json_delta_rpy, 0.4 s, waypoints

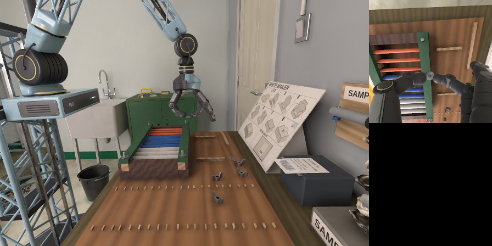R 637 -33 132, 0 -1 -100, 98 -18 0, 14, tips 0 -21 158, 30 101 173, 0 16 160, -30 101 173. Camera 595 -820 322, 3 96 -27, 100 -4 -5

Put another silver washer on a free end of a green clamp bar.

{"arm": {"position": {"x": -7.8, "y": 81.4, "z": 3.2}, "rotation": {"roll": 0.3, "pitch": 0.1, "yaw": 0.1}, "grip": 0.00, "thumb": {"thumb_x": 0.0, "thumb_y": 3.2, "thumb_z": -1.7}, "index": {"index_x": 0.0, "index_y": -0.4, "index_z": 0.2}, "middle": {"middle_x": 0.0, "middle_y": -5.6, "middle_z": -2.6}, "ring": {"ring_x": 0.0, "ring_y": -0.4, "ring_z": 0.2}}}
